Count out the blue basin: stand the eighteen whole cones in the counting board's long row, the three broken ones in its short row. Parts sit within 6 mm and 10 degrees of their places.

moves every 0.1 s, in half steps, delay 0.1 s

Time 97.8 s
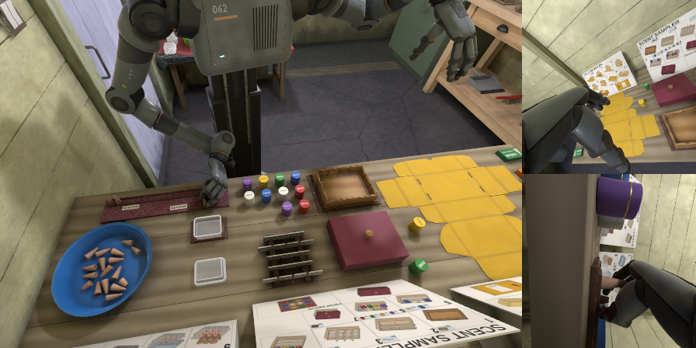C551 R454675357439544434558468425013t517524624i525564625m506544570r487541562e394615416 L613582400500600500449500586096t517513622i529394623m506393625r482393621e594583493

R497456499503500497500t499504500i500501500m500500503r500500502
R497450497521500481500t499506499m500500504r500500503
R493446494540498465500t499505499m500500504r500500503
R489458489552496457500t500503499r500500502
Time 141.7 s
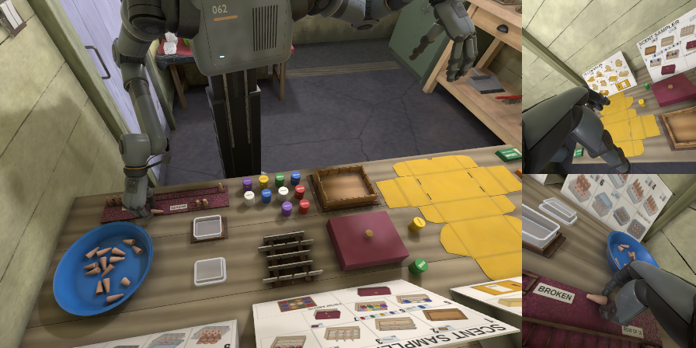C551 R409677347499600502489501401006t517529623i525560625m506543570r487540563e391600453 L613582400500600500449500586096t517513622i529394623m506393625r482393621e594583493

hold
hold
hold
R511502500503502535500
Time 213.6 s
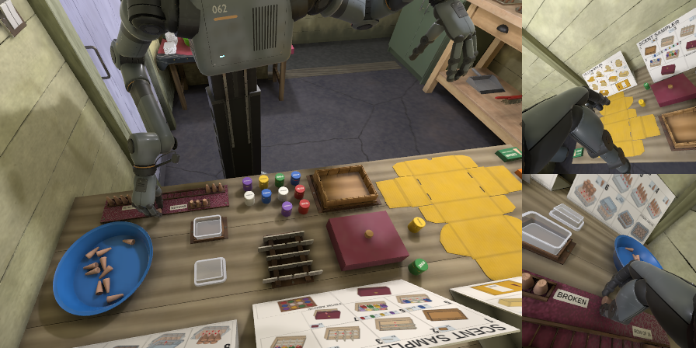C551 R416677348500600502489502401005t516531624i525561626m506544570r487541562e390600452 L613582400500600500449500586096t517513622i529394623m506393625r482393621e594583493

Rt500497500i500503500
Rt500495500i500504500
Rt500494500
Rt500494500
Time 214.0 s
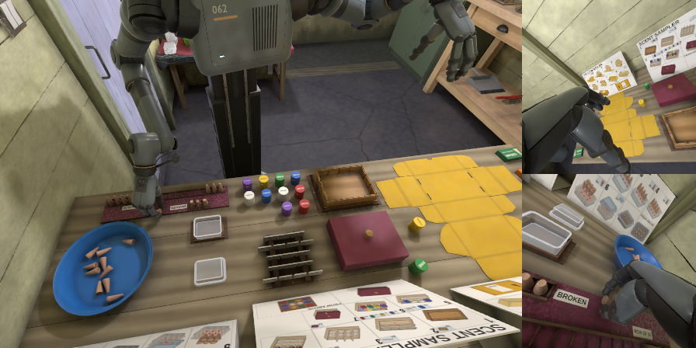C551 R416677348500600502489502401008t516529624i525564626m506544570r487541562e390600451 L613582400500600500449500586096t517513622i529394623m506393625r482393621e594583493

hold
hold
hold
hold
R489504498514504480500t501500500
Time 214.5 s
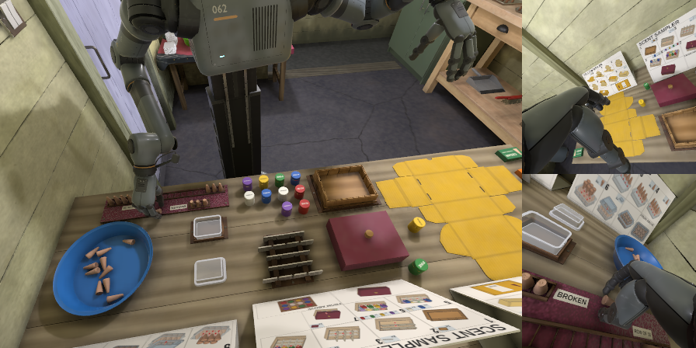C551 R416677348500600502489502401014t516524623i525566626m506544570r487541562e390600451 L613582400500600500449500586096t517513622i529394623m506393625r482393621e594583493

R481508494526508460500
R480508493526510460500t500502501i500501500m500500501r500500501
R485506493519510471500t500504500m500500502r500500502
R493504498511506485500t499505500
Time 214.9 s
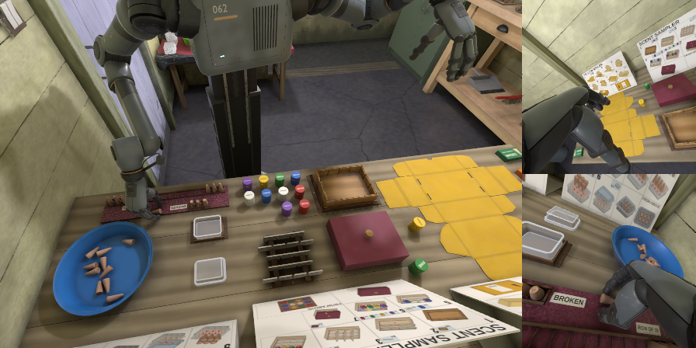C551 R414678348521597514486518403015t517523624i525566626m506544570r487541562e380594444 L613582400500600500449500586096t517513622i529394623m506393625r482393621e594583493

Ri500501500
hold
R501502502500500500500
hold
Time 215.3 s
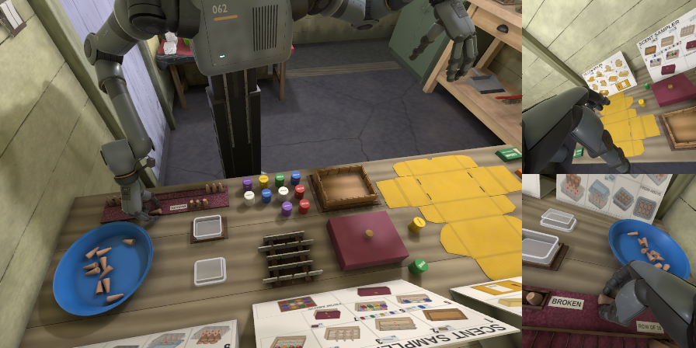C551 R413678347528594518484523404010t516528624i525566625m506544571r487541564e378592441 L613582400500600500449500586096t517513622i529394623m506393625r482393621e594583493

Rt500499500
R500502500t501503500i500496500m500500503r500499503
R499502498t500505500i499493500
R500500496502502499500t500506500m500500503
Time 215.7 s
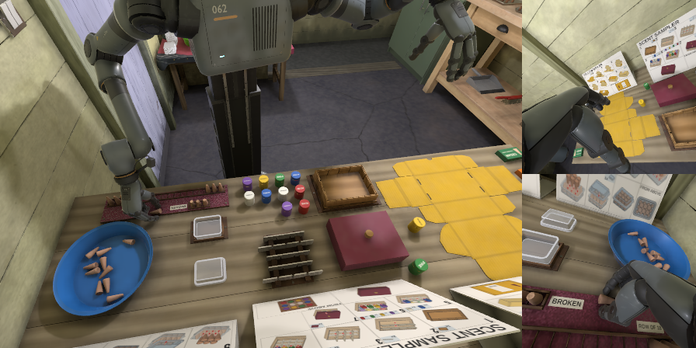C551 R413678347529594518484523404010t516528624i525565625m506544572r487541565e378592441 L613582400500600500449500586096t517513622i529394623m506393625r482393621e594583493

Rt500507499i499493499
R499502496t500507499i499493499
Rt501503499i500498499
Rt501506499i500497499m500500498r500500498
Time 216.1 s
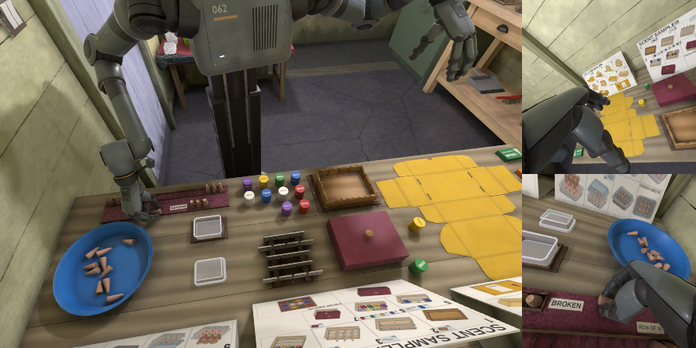C551 R413678347529594519484524404003t516531624i524558625m506544575r487540567e378592440 L613582400500600500449500586096t517513622i529394623m506393625r482393621e594583493

Rt501506498m500500497r500500497
R500498500i500496499
R500494500499500503500m500500497r500500497
R498480501498498507500
